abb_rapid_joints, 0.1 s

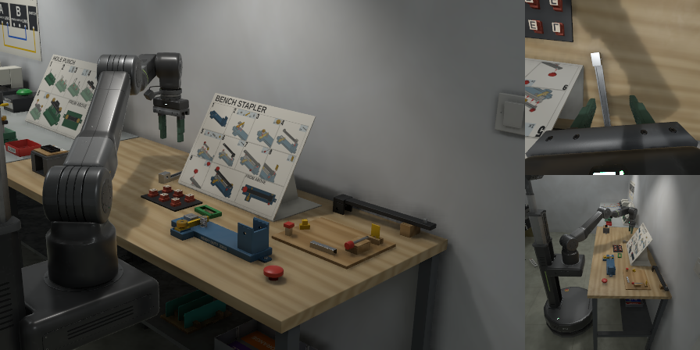R joints -44 71 15 0 94 32, 652 474 125, 0 -1 -100, -19 98 0, 61. Torso joints 413. Base. Camera -596 -1212 668, 67 68 -30, 72 -70 2
MoveAbsJ [-43.6,71.2,15.3,-0.1,93.6,32.4], vmax, fine, tool0;
g_MoveTo 60.8;
Set_torso [412.8];
Set_base [0.0,0.0,0.0];

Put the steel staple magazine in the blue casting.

MoveAbsJ [-43.7,76.4,7.8,-0.1,95.5,30.9], vmax, fine, tool0;
